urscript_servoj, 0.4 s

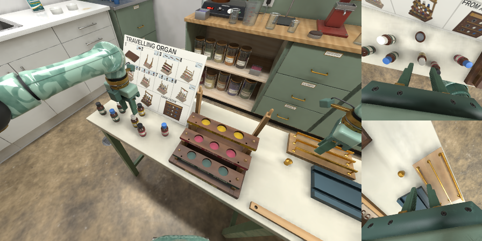R joints 74 85 -73 107 115 -97 10, 412 -470 95, 0 0 -100, 66 -75 0, 26. L joints 90 34 -81 81 117 -111 53, 576 204 110, 0 0 -100, -48 -88 0, 42. Torso joints 268. Base. Head 0 50. Camera 173 0 518, 64 0 -77, 0 -100 0
servoj([1.2882, 1.4905, -1.2772, 1.8749, 2.0032, -1.6966, 0.1766]) # right
rq_move(195) # right
servoj([1.5628, 0.5950, -1.4211, 1.4163, 2.0359, -1.9325, 0.9316]) # left
rq_move(157) # left
set_torso([0.268])
set_base([0.000, 0.000, 0.0000])
set_head([0.0003, 0.8707])

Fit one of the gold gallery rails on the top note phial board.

servoj([1.2343, 1.6102, -1.2831, 1.7832, 2.0118, -1.5875, -0.3548]) # right
servoj([1.5629, 0.5943, -1.4214, 1.4154, 2.0356, -1.9329, 0.9316]) # left
set_base([0.000, 0.000, -0.0003])
